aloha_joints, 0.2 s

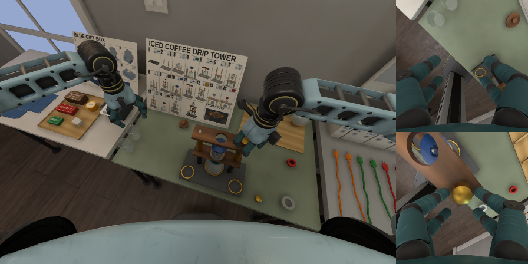R joints 78 56 -80 134 -96 95 -44, 344 -159 1067, 1 -1 -100, 52 -85 1, 36, tips 18 -26 131, 19 26 131, -19 26 131, -19 -26 131. L joints 89 57 -94 106 -91 86 -10, 464 239 1052, 0 0 -100, 50 -87 0, 62, tips 19 39 131, 19 -39 131, -19 -39 131, -19 39 131. Torso joints 810. Base. Head 0 58. Camera 123 0 1496, 53 0 -85, 0 -100 0
[1.559, 0.997, -1.633, 1.858, -1.597, 1.503, -0.183, 0.56, 0.019, 0.039, 0.131, 0.019, -0.039, 0.131, -0.019, -0.039, 0.131, -0.019, 0.039, 0.131, 1.358, 0.976, -1.397, 2.340, -1.673, 1.655, -0.769, 0.32, 0.018, -0.026, 0.131, 0.019, 0.026, 0.131, -0.019, 0.026, 0.131, -0.019, -0.026, 0.131, 0.810, 0.000, 0.000, 0.000, 0.001, 1.012]

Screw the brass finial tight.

[1.559, 0.996, -1.633, 1.857, -1.597, 1.504, -0.183, 0.56, 0.019, 0.039, 0.131, 0.019, -0.040, 0.131, -0.019, -0.039, 0.131, -0.019, 0.039, 0.131, 1.388, 1.003, -1.420, 2.309, -1.653, 1.633, -1.520, 0.32, 0.018, -0.026, 0.130, 0.019, 0.027, 0.131, -0.019, 0.026, 0.131, -0.019, -0.026, 0.130, 0.810, 0.000, 0.000, 0.000, -0.001, 1.010]
